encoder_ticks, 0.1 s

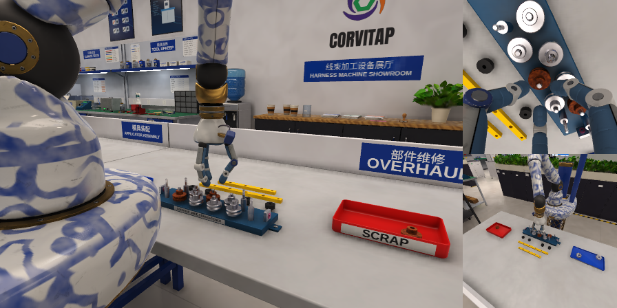R joints 33 38 42 123 -44 36 -79, 440 13 902, 0 0 -100, -49 87 0, 31, tips 0 -23 147, 20 12 147, -20 12 146. Torso joints 590. Base. Camera -94 -361 1111, 84 50 -22, 52 -86 0
2427,2478,2528,3444,1544,2460,1148,31,0,-23,147,20,12,147,-20,12,146,590,0,0,2048

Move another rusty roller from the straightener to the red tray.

2412,2492,2509,3443,1528,2445,1163,31,0,-23,147,21,11,147,-20,12,146,590,0,0,2048
